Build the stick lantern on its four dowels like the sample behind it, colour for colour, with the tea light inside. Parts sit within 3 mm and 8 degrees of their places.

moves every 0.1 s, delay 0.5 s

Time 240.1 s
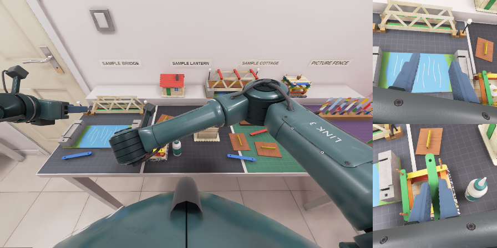C546 R469596328501570572600500498013e540544309 L408576340515565575598501480044e364536232 E500546

R511511514500498499500
R510511512
R506509507
R502507502499499500500
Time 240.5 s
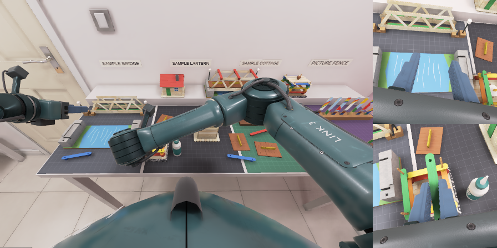C546 R470596329501570572600500499013e541544310 L408576340515565575598501480044e364536232 E500546

R500506500
R500505500500500500500
R500503500
hold
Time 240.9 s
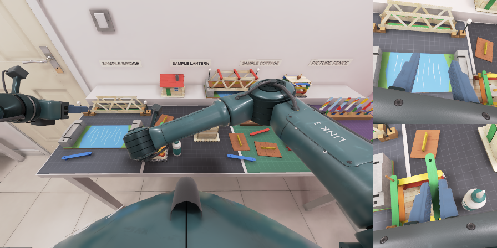C546 R474601333500570572600499500013e545545310 L408576340515565575598501480044e364536232 E500546

hold
R500508500
R500515500
R500517500
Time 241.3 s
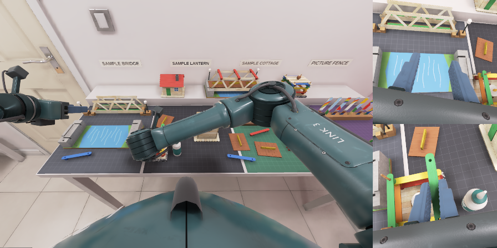C546 R474603333500570571600499501013e545546310 L408576340515565575598501480044e364536232 E500546

R500515500
R500512500
R500508500
R500504500
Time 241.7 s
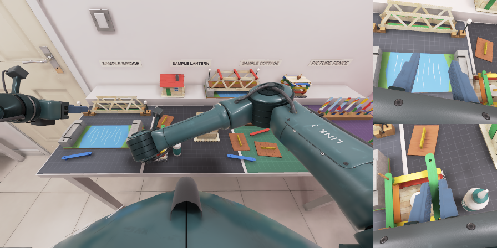C546 R474606333500570571600499501013e545548310 L408576340515565575598501480044e364536232 E500546

R500502500500500500510
R500500500500500500507
hold
hold
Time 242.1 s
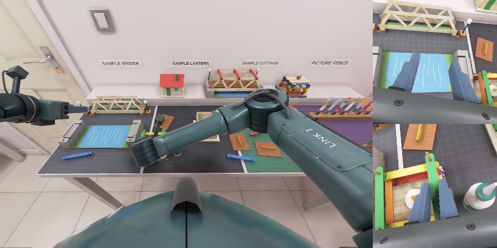C546 R474611333500570571600499501013e545551309 L408576340515565575598501480044e364536232 E500546

hold
hold
R500489496 L495507497500507500500
R501477492500500500524 L489514494499513500500
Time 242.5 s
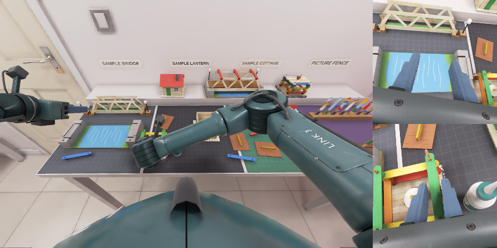C546 R474611333500570571600499501020e545551309 L408576340515565575598501480044e364536232 E500546

R504464490 L484518492500516500500
R511457492500499500500 L485519492500518500500
R523454497501498500500e527471505 L484519491500518500500
R533457501501498500500e537471504 L485519491500518500500
R541462504501498500500e546474500 L484519491501519501500
R545469505501497500500 L485519491501519501500
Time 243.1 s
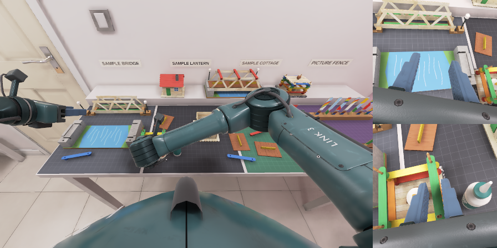C546 R474605331500570571600499501024e546547310 L405580339524565572595500468044e364535228 E500546

R549478505501497500500 L485519490500519500500
R553485505501498500500 L485519490500519500500
R555493505501498500500 L484519490500519500500
R556497505501498500500e562497472 L484519490500519501500
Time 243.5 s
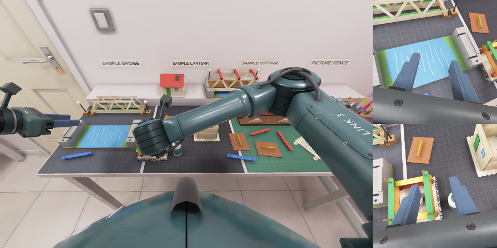C546 R485586330498569572600499504044e561535311 L398588335542565563583499445044e364536227 E500546

R556499505501498500500e561498465 L484520490500518501500
R556500504501498500500e562499457 L483520489500518501500
R556500504501497500500 L483520489500518500500
R556500505 L483519490500518500500
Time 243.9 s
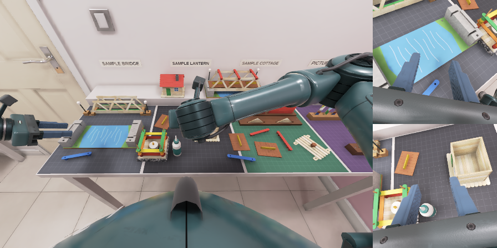C546 R506578332495568573600500508044e586531305 L391596330558565550566499424044e364537232 E500546

R556500505500498500500 L485516491501516500500e504504527
R556501504500498500500 L488514493501512501500
R557500504501498500500 L493508496500507501500
R557500504501498500500
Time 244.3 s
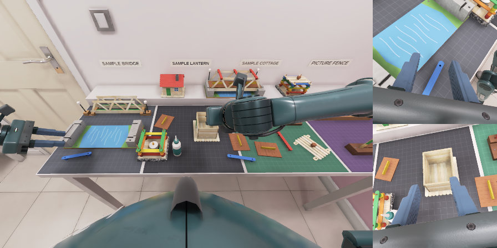C546 R529577334491567574599500512044e612531287 L384604326569565533543499410044e364540242 E500546

R557500505501498500500
R555500504501498500500
R554500504501497500500
R549500503
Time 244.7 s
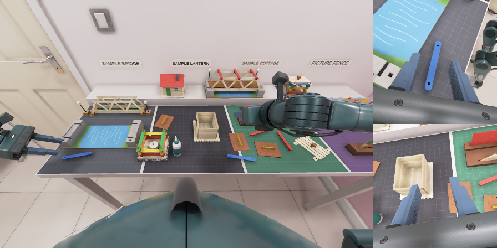C546 R552577336489566574599500515044e629535261 L378611323574564518524500403044e366543251 E500546

R538500503501498500500
R525500502
R513500501
hold
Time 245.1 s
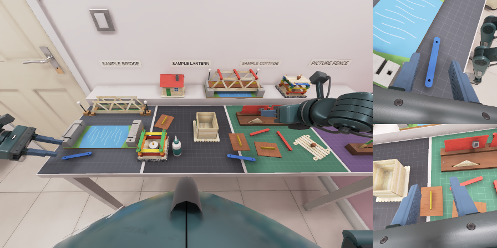C546 R576577338486565575598500518044e633538238 L378611322574564517523500403044e366543251 E500546

hold
hold
L505507501500501500480
L511514502
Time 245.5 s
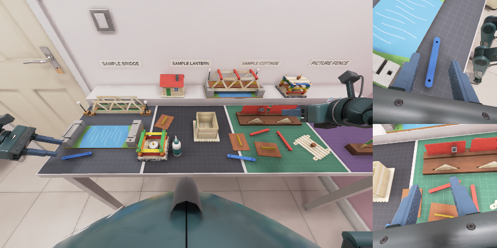C546 R590577339484564575598501521044e633538231 L378611322574565517523500403044e366542251 E500546

L516520503500501500500
L516522503500501500500
L513523502
L508521502500501500500
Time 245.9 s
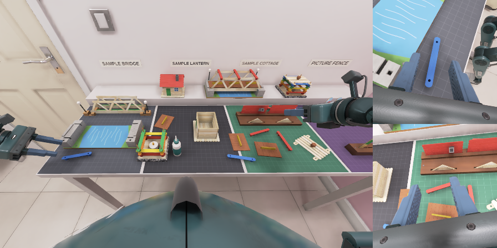C546 R590577339484564575598500521044e634538231 L378612323574565517522500403039e366543252 E500546

L503517501
L501512501
L500506500
hold
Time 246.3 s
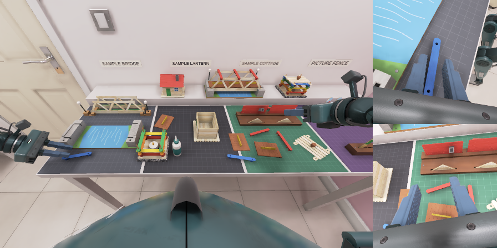C546 R590577339484564575598500521044e633538231 L385621323575564516521500402024e367545255 E500546

hold
L500500500500500500484
hold
hold
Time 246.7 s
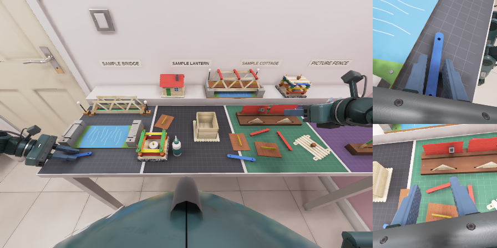C546 R590577339484564575598500521044e634538231 L386626323575564515520500402024e368548257 E500546

hold
hold
hold
L501490500500500500495
L504478500
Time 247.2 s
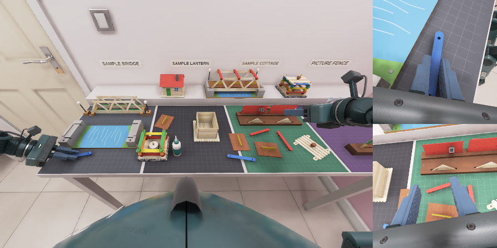C546 R590577339484564575598500521044e634538231 L386626323575564515520500402013e368548257 E500546

L513468501500501500500
L524464501500502500500
L533462502500504500500
L538463502500504500500
L544466502500504499500
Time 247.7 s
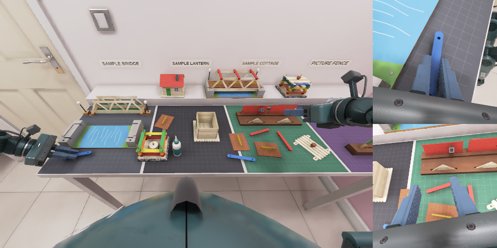C546 R590577339484564575598500521044e634538231 L387622324575564515520500402013e367546255 E500546

L548471502500504499500
L550478503500504499500
Re500501500 L552484504500504500500e502496512
L554491504500504500500
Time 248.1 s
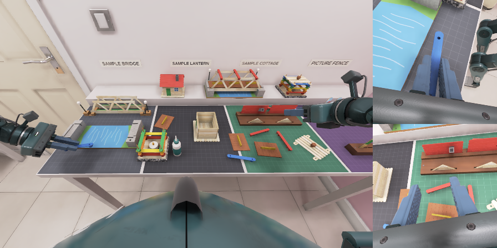C546 R590577339484564575598500521044e634538231 L399607325575565512516500401013e365541249 E500546

L554495504500504500500
L554499504500504499500
L555499504500504499500
L553500504500503500500e510499530
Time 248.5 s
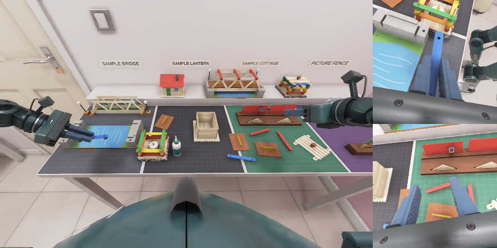C546 R590577339484564575598500521044e634538231 L420597326576564508510500401013e365540250 E500546

L547500503500503500500e511497528
L535499503
L524500502500502500500
L512500501
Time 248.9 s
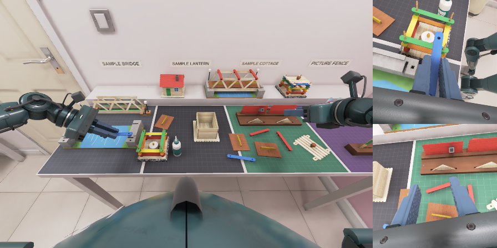C546 R590577339484564575598500521044e634539231 L443596327577564503504500400013e368540260 E500546

L504500500
hold
hold
L503505495
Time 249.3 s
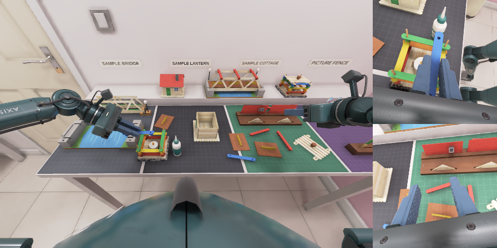C546 R590577339484564575598500521044e634539231 L459595328577564500501500400013e372539270 E500546

L507510491500501500500
L509512488500502500500
L510512488500502500500
L507511491
L504509495500501500500
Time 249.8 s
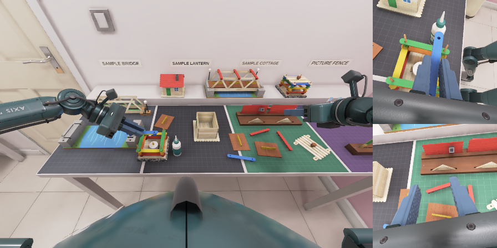C546 R590577339484564575598500521044e634539231 L460595328576564500500500400013e373539271 E500546

L502506498
L501505500
L500505500
L500505500
